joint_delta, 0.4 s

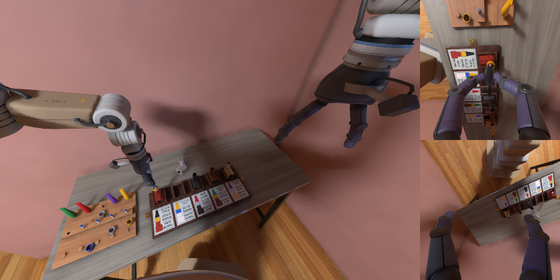R joints 152 17 -121 100 -72 55 75, 345 -194 448, 0 0 -100, 0 100 0, 126, tips 0 -74 146, 0 74 147. L joints 102 37 -114 107 -71 5 6, 376 274 165, 0 0 -100, 88 47 0, 10, tips 0 13 145, 0 -14 146. Torso joints 639. Base. Head 6 43. Camera 100 8 654, 73 8 -68, 10 -99 0

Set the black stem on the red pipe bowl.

Ri500500500 L498497502496502498499490t500489496i500515494 B500500500
